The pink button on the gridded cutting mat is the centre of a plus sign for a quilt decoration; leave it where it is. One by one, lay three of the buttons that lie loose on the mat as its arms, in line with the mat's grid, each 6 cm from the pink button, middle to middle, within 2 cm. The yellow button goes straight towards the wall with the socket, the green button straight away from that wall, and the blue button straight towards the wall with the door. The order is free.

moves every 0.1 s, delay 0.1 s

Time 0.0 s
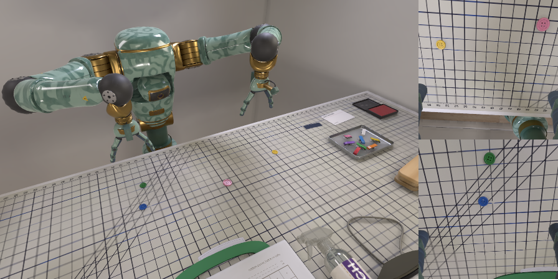C537 R452596364500600500591500541083t500451596i500549597e391562380 L534586400500600500409500459083t500550596i500451597e545553462

R499499501 L499499501
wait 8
L500500502t500499500i500501500
L502504503499500499500t500491499i500511497
L505509505498500499500t500488496i500512496
L510515508496500498500t500488494i500511493
L515521511494500497500t500491492i500512490
L518525513492499497500t500487491i500511491
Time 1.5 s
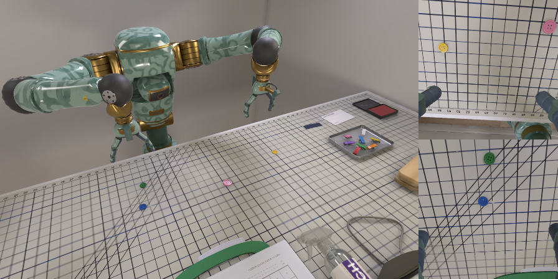C537 R452596364500600500591500541083t500451596i500549597e391562380 L538591402502600496409500459061t500537592i500464592e547557468

L520529514491499496500t500489493i500511494
L520530515490500495500t500491496i500508497
L520530514489500495500t500494498i500503499
L519531513489499495500i500503500
L518533512489499495500i500502500
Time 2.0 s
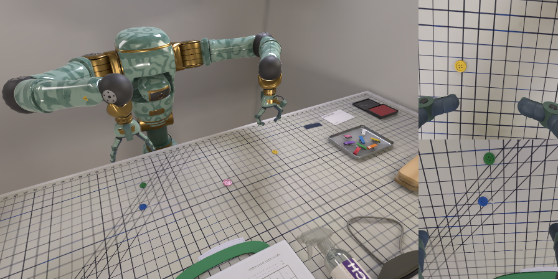C537 R452596364500600500591500541083t500451596i500549597e391562380 L549608409511597477409500458035t500523584i500477585e550567484

L515534511489500495500
L513533510490500495500
L509529508492499496500
L505525505494499497500
L503519503496500498500
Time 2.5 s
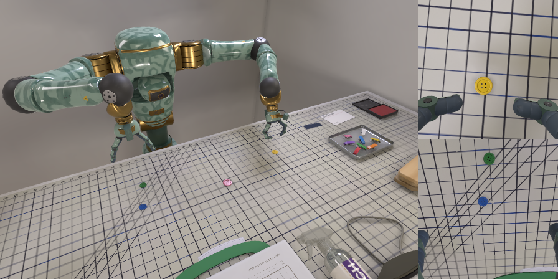C537 R452596364500600500591500541083t500451596i500549597e391562380 L557626414519590461410500457032t500521584i500479585e549573493

L502513502498500499500
L501508502499500499500
L500505501
L499502501499500500500
L499500501
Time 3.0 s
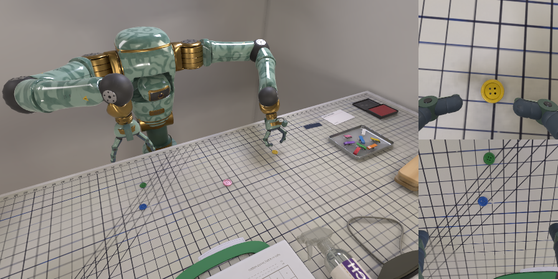C537 R452596364500600500591500541083t500451596i500549597e391562380 L558632414520588458410500457031t500521584i500479585e549574493

hold
hold
hold
hold
L498498500
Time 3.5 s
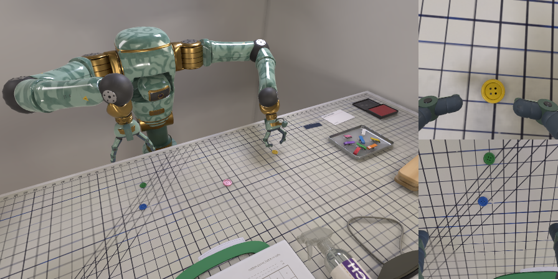C537 R452596364500600500591500541083t500450596i500549597e391562380 L558632414520588457410500457031t500521584i500479585e549574493

hold
L498498501
hold
hold
hold
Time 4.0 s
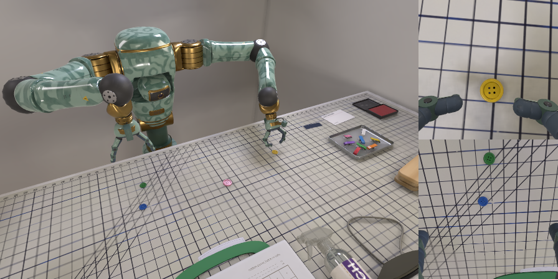C537 R452596364500600500591500541083t500451596i500549597e391562380 L558632414520588457410500457031t500521584i500479585e549574493

L499501499
L499503498
L499504498
L499504498
L499503499
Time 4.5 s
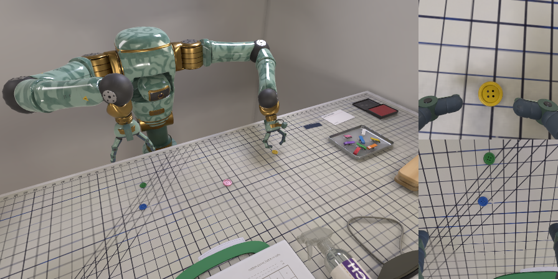C537 R452596364500600500591500541083t500451596i500549597e391562380 L558633413520588457410500457031t500521584i500479585e549574491

L499503499
L499504499
L498504499
L499504499
L499504500
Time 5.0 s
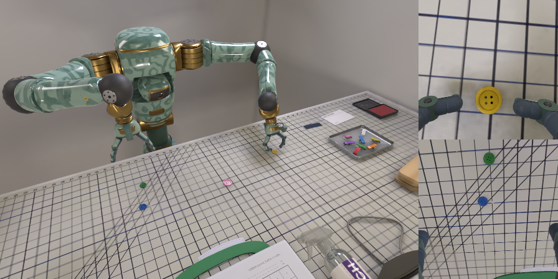C537 R452596364500600500591500541083t500451596i500549597e391562380 L558636412520588457410500457031t500521584i500479585e549575490

L499504501
L499505501
L499505500
L499504500e501498494
L499504501
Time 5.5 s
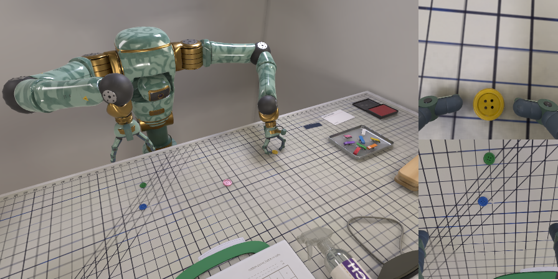C537 R452596364500600500591500541083t500451596i500549597e391562380 L558639412520588457410500457031t500521584i500479584e549575488

L498505501
L499499501i500503500
Lt500498500i500507499
hold
Lt500497499i500505499
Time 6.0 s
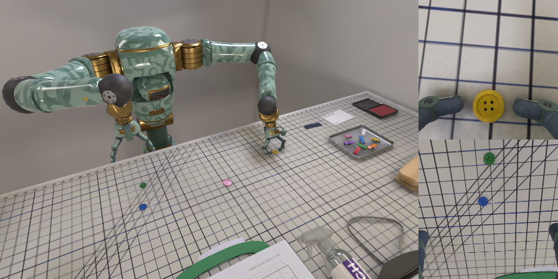C537 R452596364500600500591500541083t500451596i500549597e391562380 L558639412520588457410500457027t500520584i500482583e549574488

Lt500497500
hold
L498499501t500497501i500503502
L498500501t500497501
L499500501t500497501i500503502
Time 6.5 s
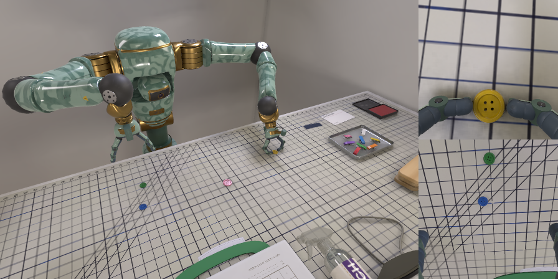C537 R452596364500600500591500541083t500451596i500549597e391562380 L558639412520588457410500457019t500516584i500486584e549574488

Lt500501500i500501500
Lt500499499i500504498
Lt500498498i500505497
Lt500496499i500506498
hold
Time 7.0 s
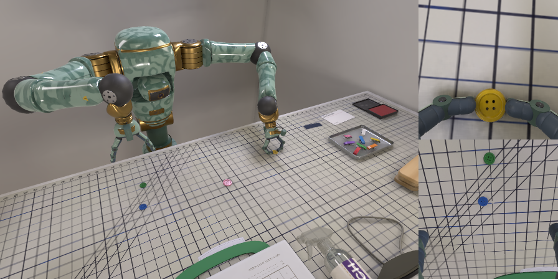C537 R452596364500600500591500541083t500451596i500549597e391562380 L558639412520588457410500457017t500516583i500487584e549574488

hold
hold
hold
hold
L499496501
L499491500
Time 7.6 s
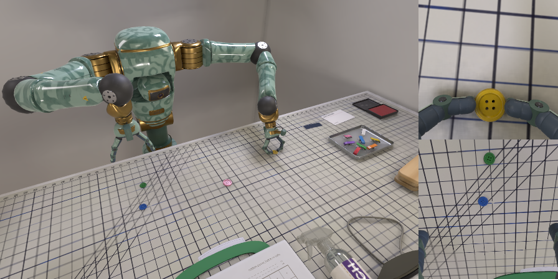C537 R452596364500600500591500541083t500450596i500549597e391562380 L558639412520588457410500457017t500516584i500487584e549574489

L497485498500501500500i500505498
L493482495500502500500t500498499i500503498
L484483487500505499500
L475487478500507500500
L469491471500509500500i500503499
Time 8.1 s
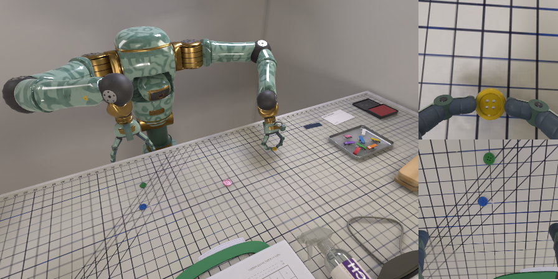C537 R452596364500600500591500541083t500451596i500549597e391562380 L553631408518588457407500462017t500516584i500488584e550573485

L466495468501510500500
L465498468500510500500
L465500468499511500500
L467504470500510500500e493501460
L470507472500509500500e492500464
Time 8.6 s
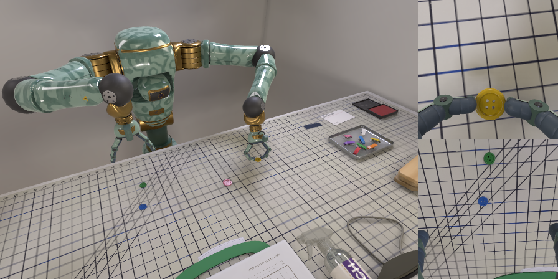C537 R452596364500600500591500541083t500450596i500549597e391562380 L535630390509588454402500481017t500516584i500488584e548573465

L478512480499507500500
L487516489499504500500
L494514496
L498510500500501500500
L499506502t500499500i500501500
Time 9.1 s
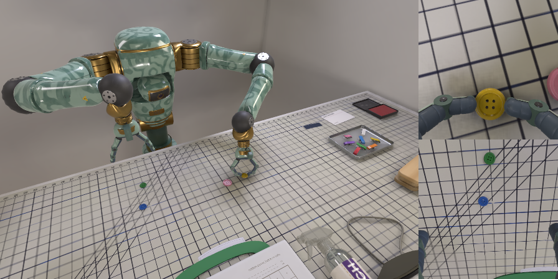C537 R452596364500600500591500541083t500451596i500549597e391562380 L527638382505588453401500489017t500516584i500488584e546576457

Lt500501500i500499500
L500501501t500504500i500497500
Lt500506501i500494500
Lt500508500i500491500
L499499501t500507501i500491501
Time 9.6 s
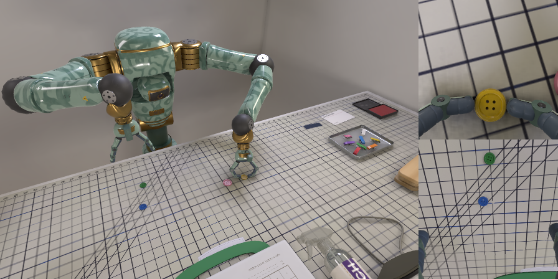C537 R452596364500600500591500541083t500451596i500549597e391562380 L527639382505588453401500490023t500519584i500484584e546576457

Lt500506501i500492501
R499499501 Lt500504501
R494497500 L498496501
R487494499 L496491500500501500500t500501500
R476489498 L488484499501503500500t500497500i500501500
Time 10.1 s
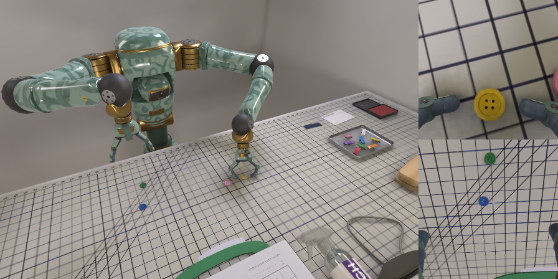C537 R450595364500600500591500541083t500451596i500549597e389562381 L526638382505588453401500490039t500526585i500476585e546576457

R465485497 L476480498501506500500t500496500i500503500
R458483496 L464483497501509499500t500496500
R455481495 L454489496501511499500
R455480495 L450494495501512500500e487496473
R455480495 L449497495501513500500e485497472
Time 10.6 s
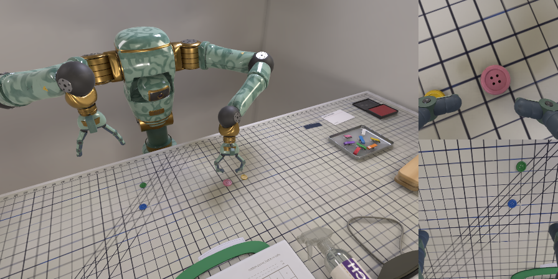C537 R430586361500600500591500541083t500450596i500549597e373561387 L509630380498589455400501505032t500522584i500478585e542572448

R455481495 L449499496501514500500e483500472
R455481496 L449500496501515501500e481501472
R457481496 L450499496500515501500
R461482496e485494514 L450499496500514500500
R468485497e488490513 L450501496499514500500
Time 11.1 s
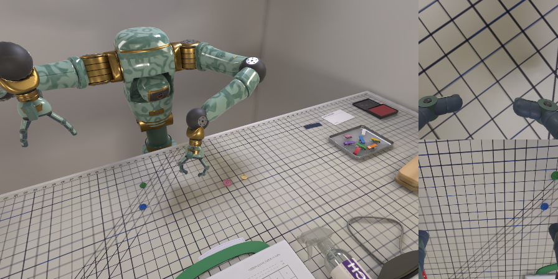C537 R405576358500600500591500541083t500450596i500549597e361560396 L480630377486590458405500532032t500521584i500478585e531573433

R477489499e492491510 L451502496499514501500
R485493500e496493506 L453504496499512501500
R491495500e498496503 L455507497498511501500
R496497501e500496501 L464509498498508501500
Re501497500 L474509499499505501500
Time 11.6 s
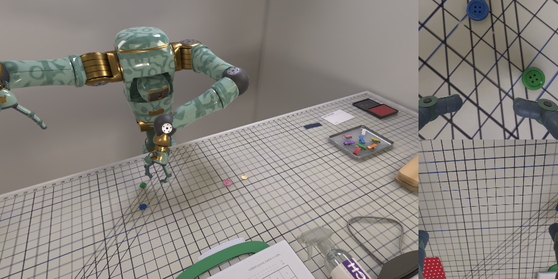C537 R395572356500600500591500541083t500450596i500549597e358557400 L454633374476589461415500553032t500521584i500478585e515576421

R501498502 L484506499500503500500
L490504500500502500500
L495502501
hold
hold
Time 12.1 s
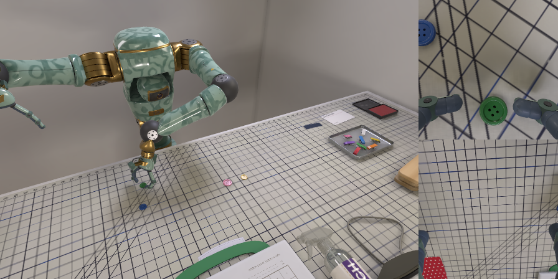C537 R395572357500600500591500541083t500450596i500549597e358556400 L447636373474589462418500557032t500521584i500478585e511579419

hold
hold
hold
R501498503 L502500502
hold
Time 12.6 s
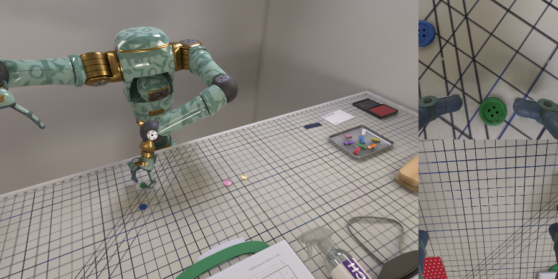C537 R395572357500600500591500541083t500450596i500549597e358556400 L447636373474589462418500557032t500521584i500478585e511579419

L501499502
R501499502
hold
L501500503
L500502506
L500504508
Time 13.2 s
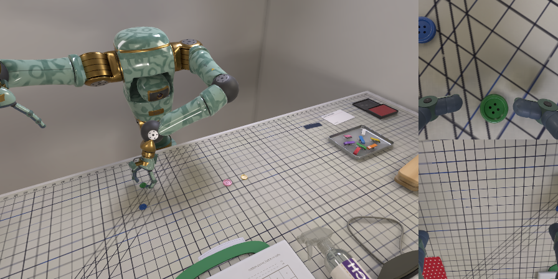C537 R395572357500600500591500541083t500450596i500549597e358556400 L447636374474589462418500557032t500521584i500478585e512579419

L500506506
L500506503t500497500i500505500
L500504502
Li500505500
Lt500498500i500505500
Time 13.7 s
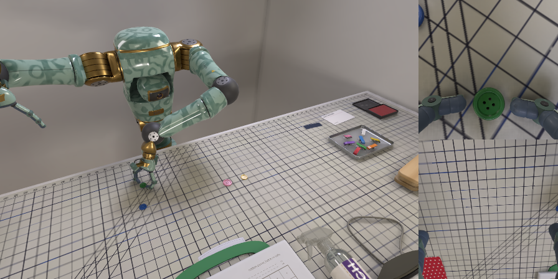C537 R395572357500600500591500541083t500450596i500549597e358556400 L447639376474589462418500557025t500519584i500482585e512580420

Lt500498500i500505500
Lt500497500i500505500
Lt500497500i500505500
Lt500497500i500505500
L501500501t500501500i500502500
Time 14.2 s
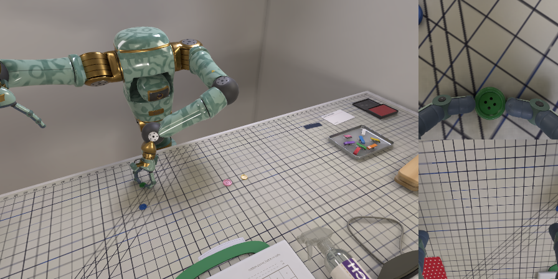C537 R395572357500600500591500541083t500450596i500549597e358556400 L447639376474589462418500557018t500516584i500487585e512581420

Lt500498499i500505498
Lt500497498i500505497
Lt500495498i500507497
hold
hold
L501496501t500496499
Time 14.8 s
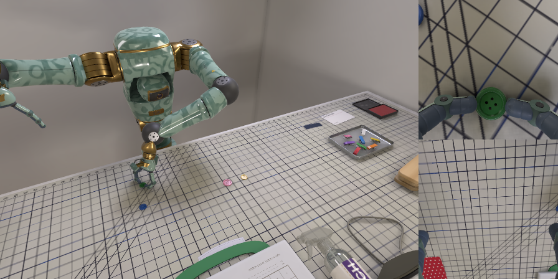C537 R395572357500600500591500541083t500450596i500549597e358556400 L447639376474589462418500557017t500516584i500488584e512581420

L502491500
L507485500500498500500t500497499i500505498
L514481500501495500500i500504499
L528483498501492499500
L541488498500490499500
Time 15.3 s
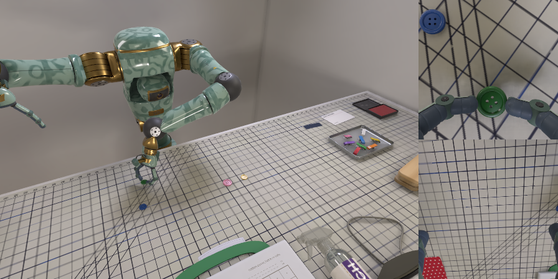C537 R395572357500600500591500541083t500450596i500549597e358556400 L452632375476589461415500552017t500516584i500488585e517576422

L549493497500488500500i500504498
L552497496500487500500
L552498496500486500500
L552499497500486500500e521497520
L551502497500487500500e518498519
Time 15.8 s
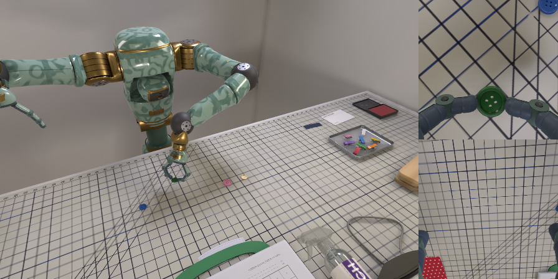C537 R395572357500600500591500541083t500450596i500549597e358556400 L479630372486589457405500530017t500516584i500488585e531574433

L548506497499488500500e515502517
L537513498499491500500
L525517499499494500500
L513515500
L504512501500499500500t500498499i500503498
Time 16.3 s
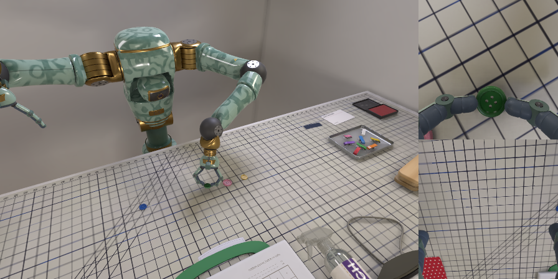C537 R395572357500600500591500541083t500450596i500549597e358556400 L499636370494589454401500514017t500516584i500488585e536577439

L500507501t500499500i500501500
Lt500501500i500499500
Lt500504500i500497500
Lt500506500i500494500
Lt500508501i500489500
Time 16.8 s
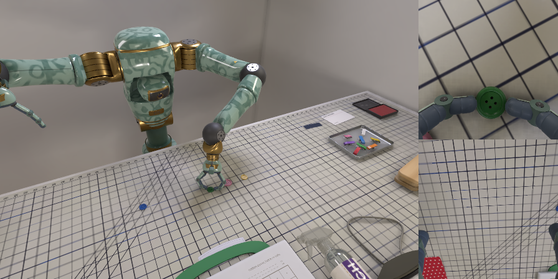C537 R395572357500600500591500541083t500450596i500549597e358556400 L500639370494589455401500513020t500518584i500487585e536578439

Lt500507501i500489500
Lt500506501i500491500
Li500494500
L500496501
L499491500t500501500i500501500
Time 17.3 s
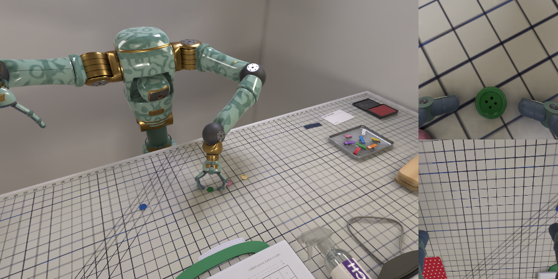C537 R395572357500600500591500541083t500450596i500549597e358556400 L500638370494589455401500513040t500526585i500475585e536578439

L492485498500501500500t500496500i500503500
L482481495500502500500i500504500
L471483491500503500500t500496500
L461488489500504500500
L456494488500504500500
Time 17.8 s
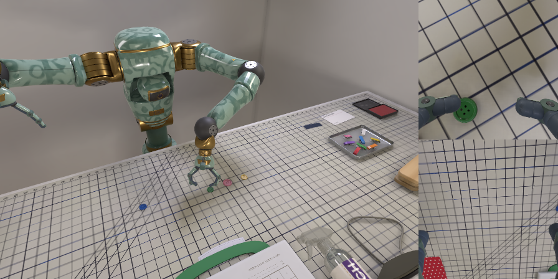C537 R395572357500600500591500541083t500450596i500549597e358556400 L490631367492589455401500517033t500522585i500478585e530575432

L455497487499505500500e470500474
L455500487499505500500e467501475
L456501487499505500500
L459504488499504500500
L462507490500504500500
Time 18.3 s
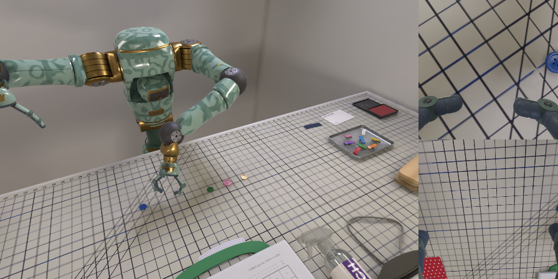C537 R395572357500600500591500541083t500450596i500549597e358556400 L465631359488589455403500526032t500522585i500479585e512576419

L471508492
L481508495499502500500
L489507498
L494505499
L497503501
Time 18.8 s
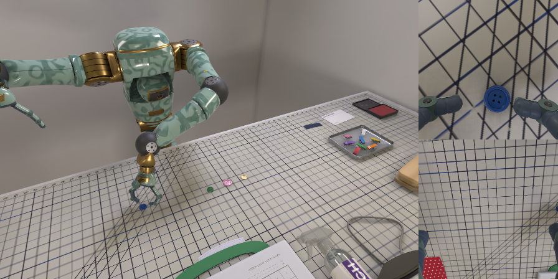C537 R395572357500600500591500541083t500450596i500549597e358556400 L453635355487588455404501529032t500522585i500479585e502580416

L499500502
hold
hold
L500502502500500501500
L499505503
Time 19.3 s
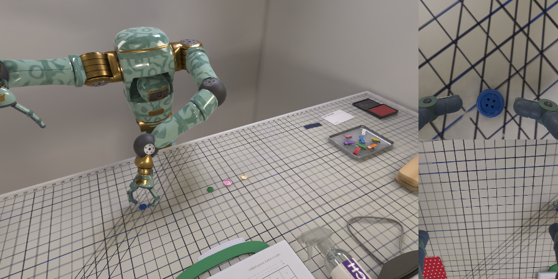C537 R395572357500600500591500541083t500450596i500549597e358556400 L452636355486588455404500529032t500522585i500479585e502580416

L500506503
L500505502t500497500i500505500
L500503502
L500502502t500497500i500505500
Lt500497500i500505500
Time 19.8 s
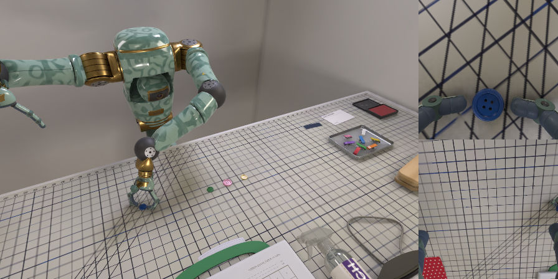C537 R395572357500600500591500541083t500450596i500549597e358556400 L451639355486588455404500529025t500519584i500482584e502582416

Li500505500
Lt500497500
Lt500497500i500505500
Lt500497500
Lt500500499i500502500
Lt500498499i500505498
Li500505497
Lt500496499i500506498
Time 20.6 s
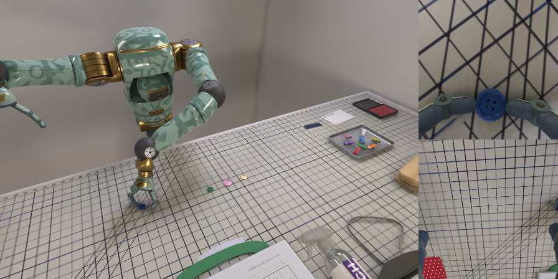C537 R395572357500600500591500541083t500450596i500549597e358556400 L451639355486588455404500529018t500517584i500488584e502582416

hold
Lt500496499
hold
L501499501
L501496501
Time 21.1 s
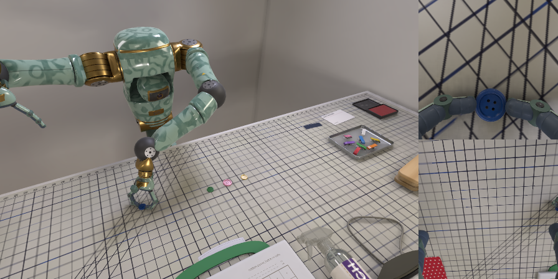C537 R395572357500600500591500541083t500450596i500549597e358556400 L451639355486588455404500529018t500516584i500488584e502582416

L502492501
L505486501500498500500t500498499i500504498
L511482502500497500500
L523483504500496500500
L536487506501494500500
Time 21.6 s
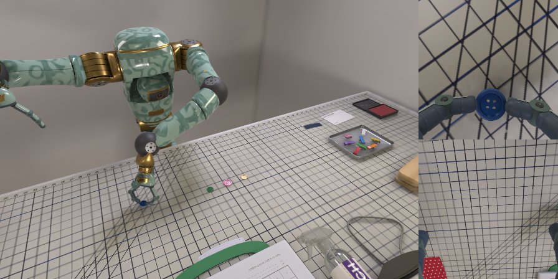C537 R395572357500600500591500541083t500450596i500549597e358556400 L455633355487588455404500527017t500516584i500488584e507578417

L544492507501492500500
L548496508500491500500
L549498508500491499500
L549499507500490499500
L549499507500490500500
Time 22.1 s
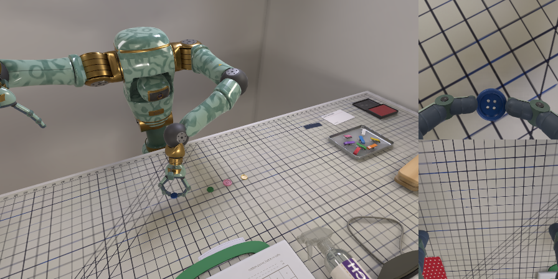C537 R395572357500600500591500541083t500450596i500549597e358556400 L480630358495589454401500511017t500516584i500488584e523575426

L549499508500490500500e521496517
L549499508500490500500
L549500507499490500500
L548503507499491500500
L544507507500493500500
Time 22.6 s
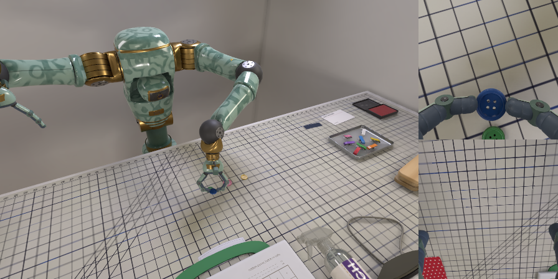C537 R395572357500600500591500541083t500450596i500549597e358556400 L507630361504589454400500492017t500516584i500488584e534574437

L532512505500495500500
L520516504499496500500
L509515502
L502511501500499500500t500498500i500503499
L500506501t500499500i500501500
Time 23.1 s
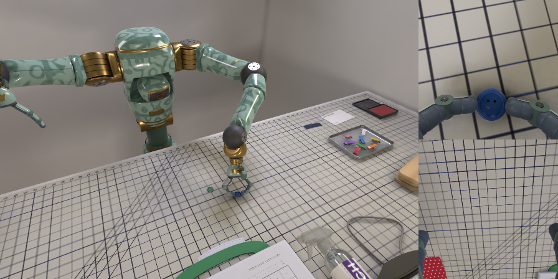C537 R395572357500600500591500541083t500450596i500549597e358556400 L520638363507588454401500484017t500516584i500488584e536578439

L499502502t500501500i500499500
Lt500504500i500497500
Lt500506500i500494500
L500500501t500507500i500491500
Lt500506501
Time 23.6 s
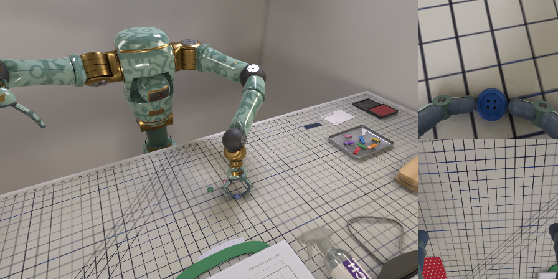C537 R395572357500600500591500541083t500450596i500549597e358556400 L520639363508588454401500484024t500520584i500485584e536579439

Lt500505501
Li500496500
L501497501i500497501
L501492501
L501483502t500508502i500490503
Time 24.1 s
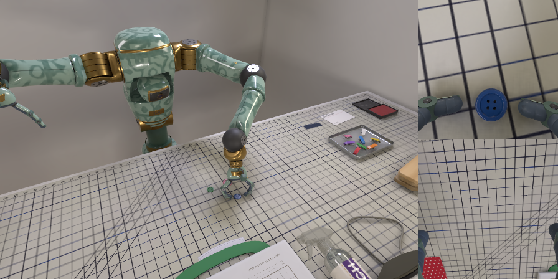C537 R395572357500600500591500541083t500450596i500549597e358556400 L520638363507589454401500484037t500526585i500478585e536578439

L500473504t500507502
L499465510t500505502
L498459517
L497459522e510476517
L497464524
